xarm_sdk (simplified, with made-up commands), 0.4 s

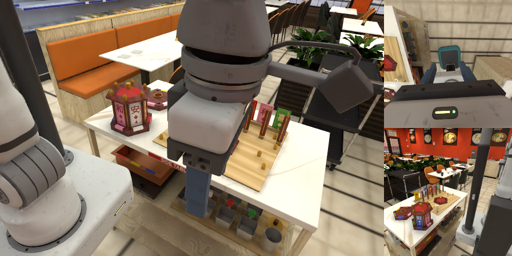R 429 -3 1323, 1 0 -100, -2 -100 0, 58. Base. Camera 470 -182 1528, -28 76 -58, 92 38 6
arm.set_servo_cartesian([429.0, -3.1, 1322.9, 179.8, -0.4, -1.0])
arm.set_gripper_position(451)
base.move(0.0, 0.0, 0.0)

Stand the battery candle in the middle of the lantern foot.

arm.set_servo_cartesian([430.5, -1.3, 1322.8, 179.7, -0.3, -1.0])
base.move(25.8, 3.1, 12.3)
